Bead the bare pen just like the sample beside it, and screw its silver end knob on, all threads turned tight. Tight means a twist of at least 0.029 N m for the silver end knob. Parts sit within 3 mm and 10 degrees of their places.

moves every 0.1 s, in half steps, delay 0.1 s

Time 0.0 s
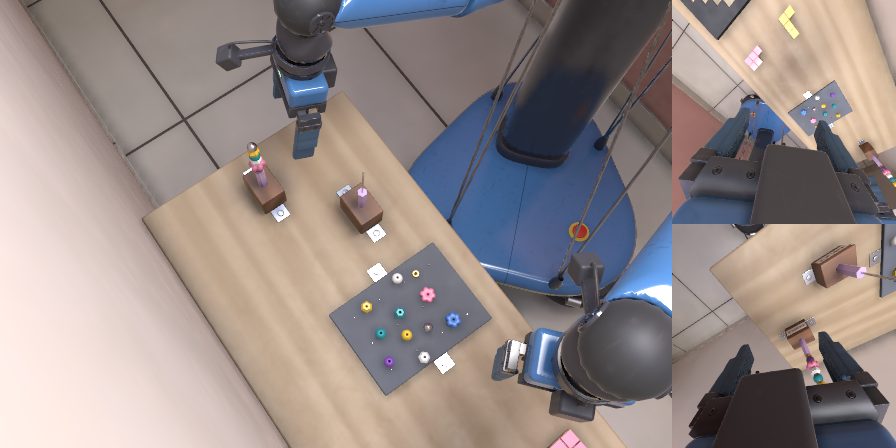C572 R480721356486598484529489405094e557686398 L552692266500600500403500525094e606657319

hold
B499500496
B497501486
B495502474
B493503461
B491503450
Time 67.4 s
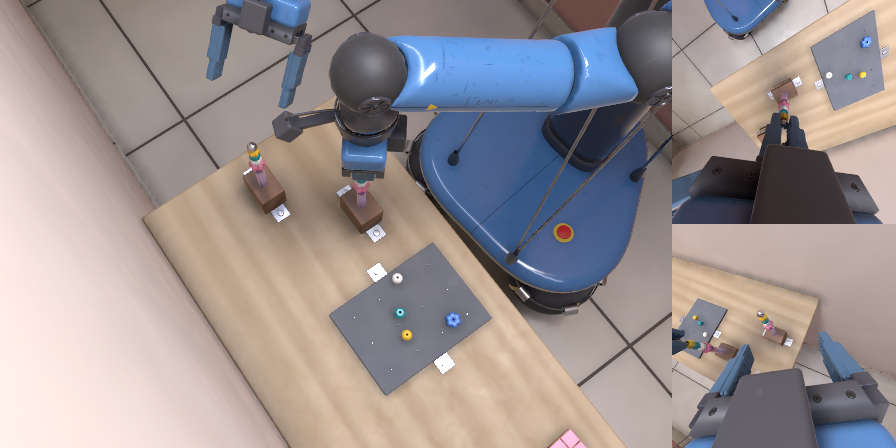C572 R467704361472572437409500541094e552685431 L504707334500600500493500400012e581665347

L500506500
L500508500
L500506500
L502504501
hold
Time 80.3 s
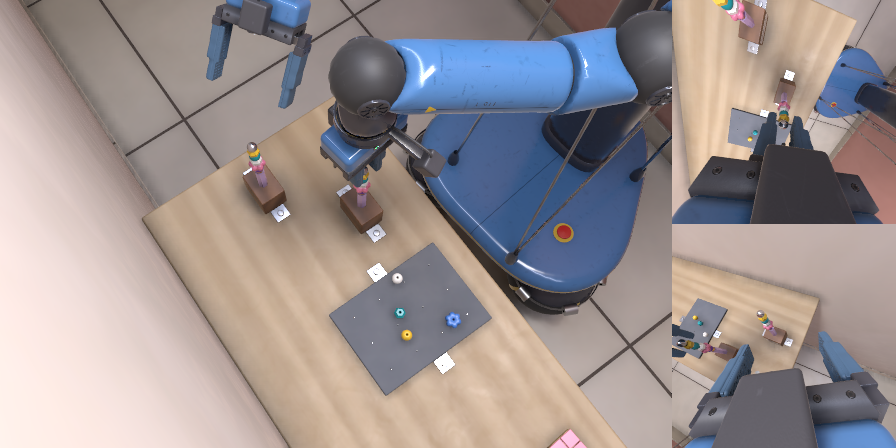C572 R467704361472572437409500541094e552685431 L504709334500600500566500575022e581665347

L502500501500394500500
L500500500500392500500
L500500500500392500500
L500498500500392500500
L500498500500392500500
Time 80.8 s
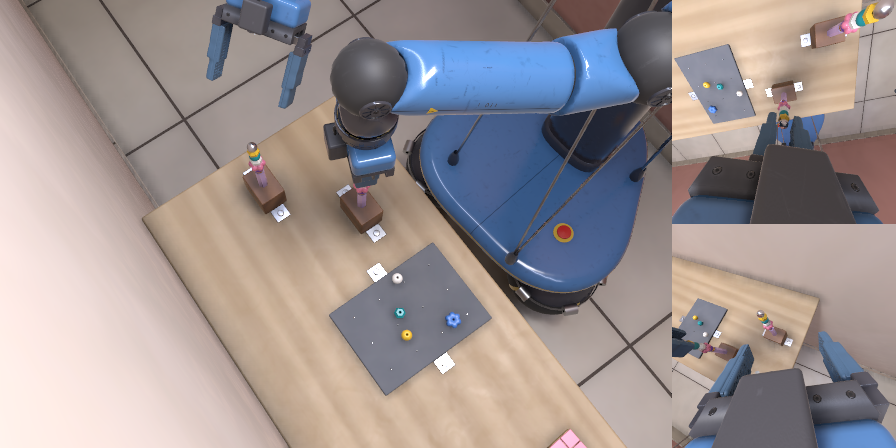C572 R467704361472572437409500541094e552685431 L504709334500600500469500595022e582665347

L500500500500392500500
L502500501502392501500
L502498501502392501500
L500500500500394500500
L500500500500392500500
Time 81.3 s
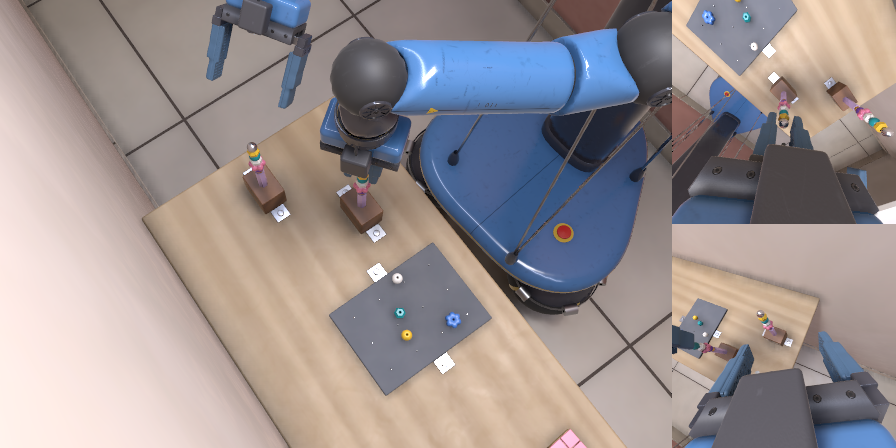C572 R467704361472572437409500541094e552685431 L504709334500600500402500521022e582665347

L500500500500392500500
L500500500500392500500
L500498500500392500500
L500498500500392500500
L500500500500392500500
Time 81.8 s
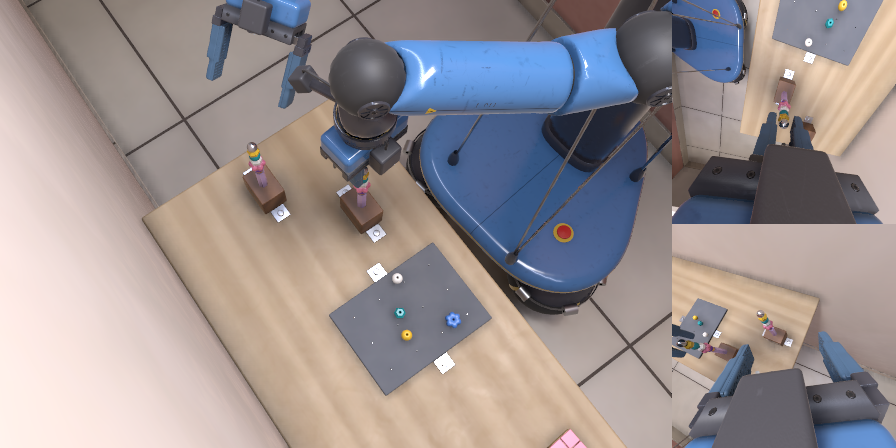C572 R467704361472572437409500541094e552685431 L504709334500600500432500427022e581665347

L502500501500400500500
L502498501499440502500
L500498500499480502500
L500500500
L500500500500500500478
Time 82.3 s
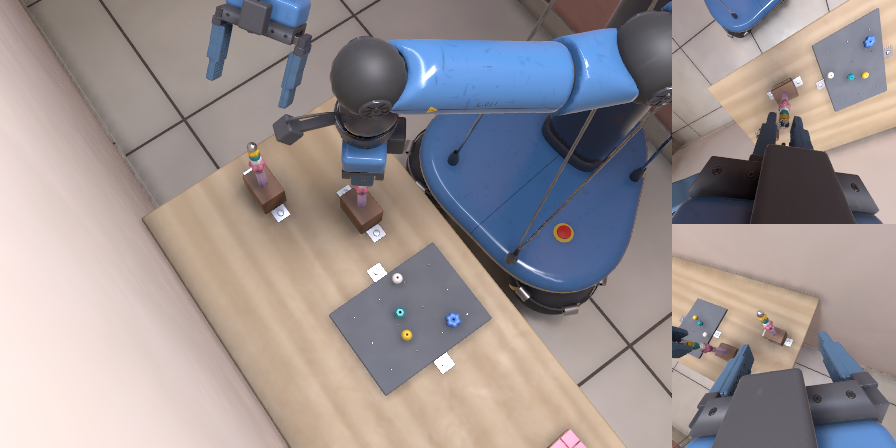C572 R467704361472572437409500541094e552685431 L504709334500600500494500400022e582665347

hold
hold
hold
hold
hold
L501500498500508500500
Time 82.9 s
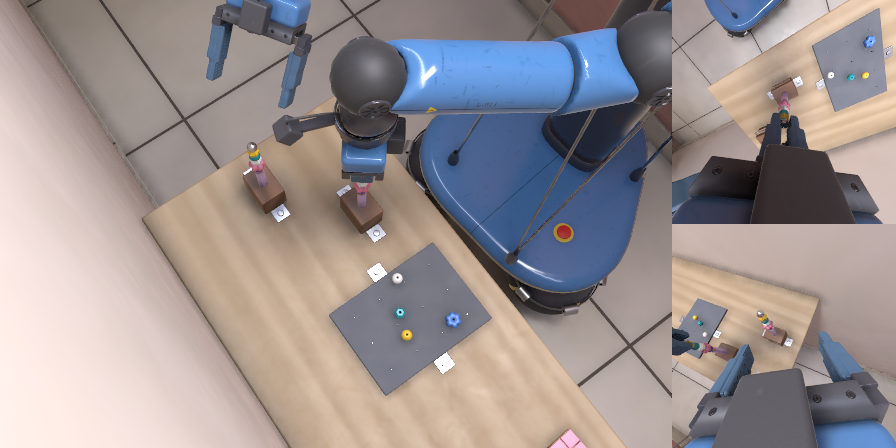C572 R467704361472572437409500541094e552685431 L504709334500600500494500400013e582665347

L501500498500546500500
L502500501500586500500
L500500500500604500500
L500500500500608500500
L500500500500608500500
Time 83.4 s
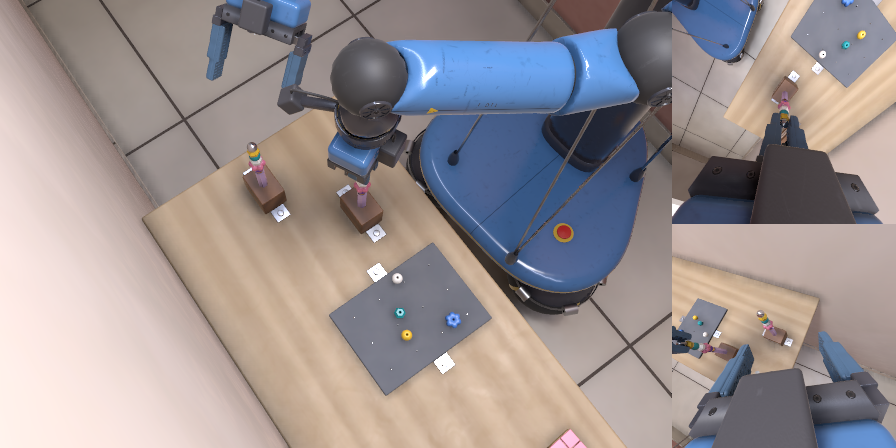C572 R467704361472572437409500541094e552685431 L504709334500600500443500418012e582665347

L500500500500608500500
L500500500499608502500
L500500500499608502500
L500500500500608500500
L500500500500608500500
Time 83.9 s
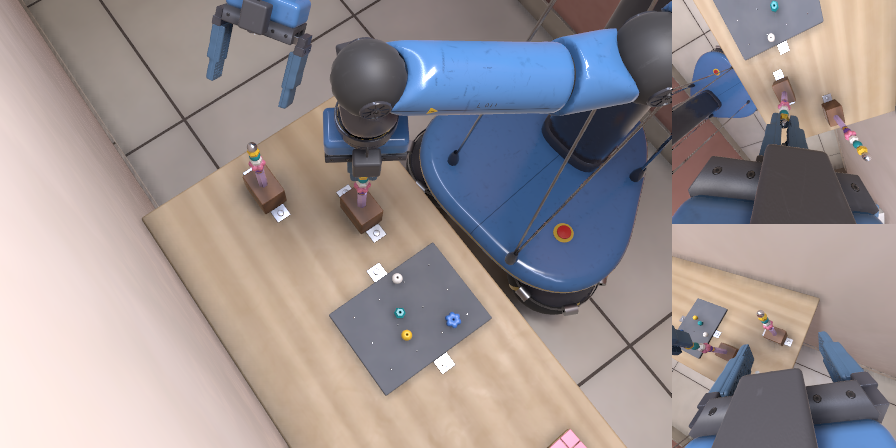C572 R467704361472572437409500541094e552685431 L504709334500600500400500508012e582665347

L500500500500608500500
L500500500500608500500
L500500500500608500500
L499500502502608501500
L499500502502608501500
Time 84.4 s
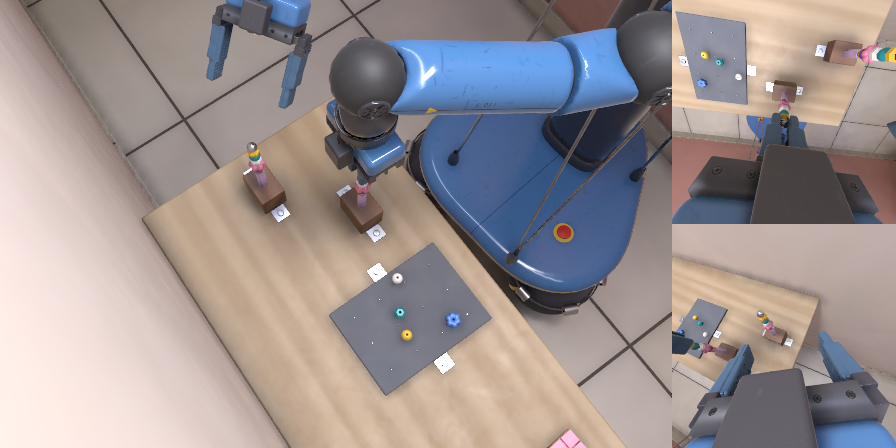C572 R467704361472572437409500541094e552685431 L504709334501600500456500590012e581665347

L500500500500608500500
L500498500500608500500
L500498500500608500500
L500498500500608500500
L500500500500608500500
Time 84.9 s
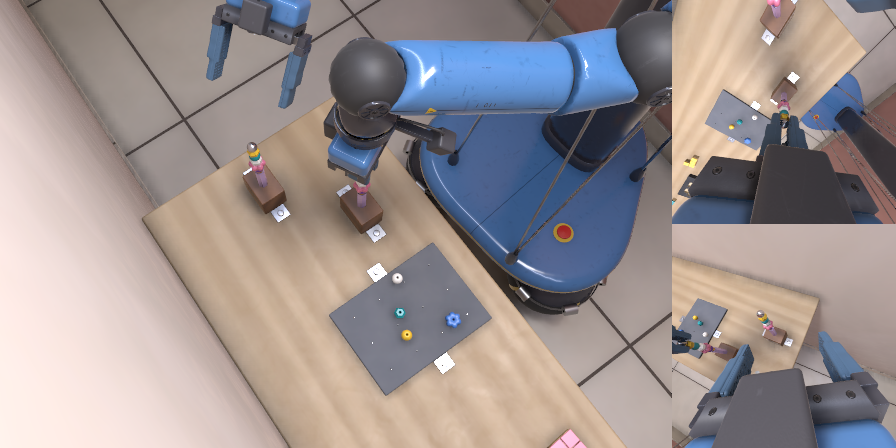C572 R467704361472572437409500541094e552685431 L504709334500600500556500583012e581665347

L500500500500608500500
L500498500502608501500
L500498500502608501500
L500500500499608502500
L499500502499608502500
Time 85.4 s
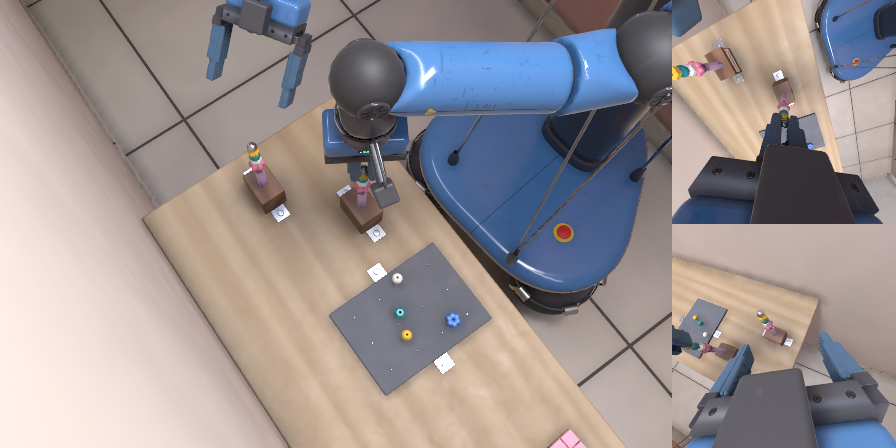C572 R467704361472572437409500541094e552685431 L504709334501600500600499494012e581665347

L499500502500608500500
L500498500502608501500
L500498500502600501510
L500500500502562501500
hold
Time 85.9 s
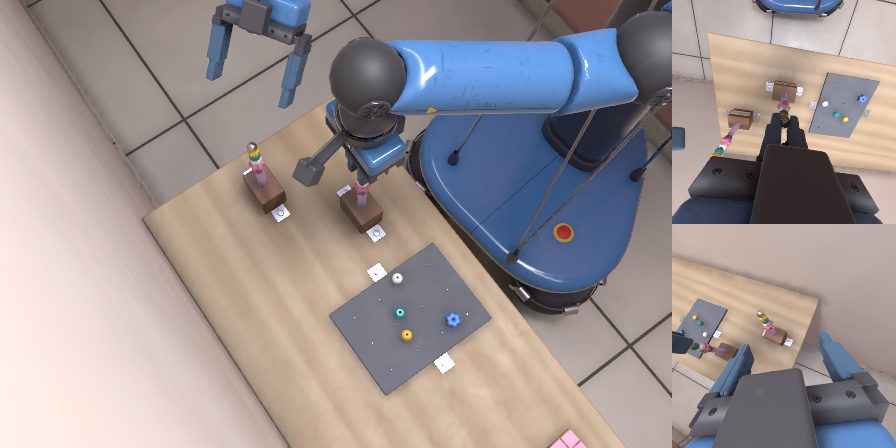C572 R467704361472572437409500541094e552685431 L504709334500600500547500412012e581665347

hold
L502498501500500500500
hold
L500500500
hold
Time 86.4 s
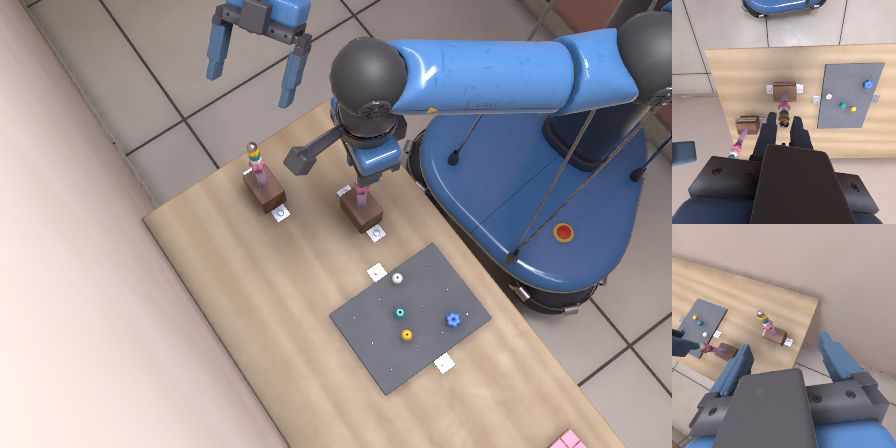C572 R467704361472572437409500541094e552685431 L504709334500600500539500408022e582665347

hold
L500500500500454500500
L500500500500408500500
L500498500500394500500
L502498501500392500500
L502500501500390500500
